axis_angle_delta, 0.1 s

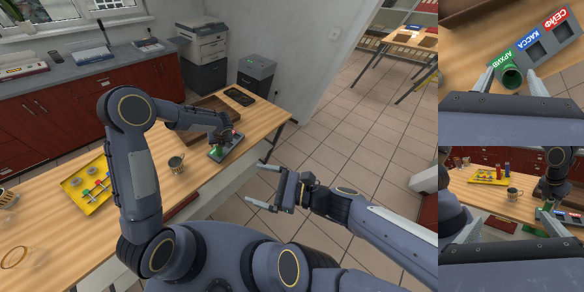R 270 -76 242, 31 88 -36, 95 -29 12, 110. L 526 82 105, 32 11 -94, 32 -95 0, 62. Base. Camera 47 11 685, 62 9 -78, 15 -99 0

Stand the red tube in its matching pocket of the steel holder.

right position: 0.0 0.0 0.0
left position: 0.1 0.1 2.2; rotation: 0.02 0.06 1.00 1.0
base: 0.0 0.0 0.0
